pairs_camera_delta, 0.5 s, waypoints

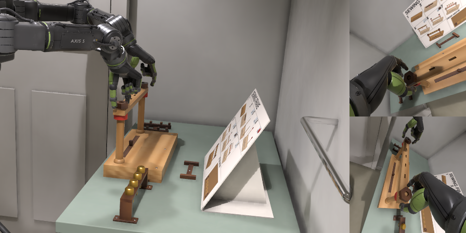R -160 -44 1363, -7 96 26, 44 -20 87, 36, tips 15 11 124, 15 82 125, 6 44 74, -10 40 66, -21 39 60. L -118 -127 1677, -7 97 25, -100 -8 3, 37, tips 15 -11 124, 15 -82 125, 7 -44 74, -10 -41 66, -22 -39 59. Base. Camera 547, 7 -96 -25

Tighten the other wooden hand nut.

R: position x=+0 y=+2 z=+0 rotation rx=+3.7 ry=-50.0 rz=-13.1 grip=-13 thumb thumb_x=+0 thumb_y=+8 thumb_z=+0 index index_x=-1 index_y=-7 index_z=+0 middle middle_x=+0 middle_y=+0 middle_z=-1 ring ring_x=+0 ring_y=+1 ring_z=-1 little little_x=+0 little_y=+0 little_z=+0 | L: position x=+0 y=+1 z=-2 rotation rx=+3.5 ry=-49.5 rz=-12.6 grip=-13 thumb thumb_x=+0 thumb_y=-8 thumb_z=+0 index index_x=+0 index_y=+8 index_z=+0 middle middle_x=+0 middle_y=+0 middle_z=+0 ring ring_x=+0 ring_y=+0 ring_z=+0 little little_x=+0 little_y=+0 little_z=-1 | base forward=+0 left=+0 turn_left=+0.0
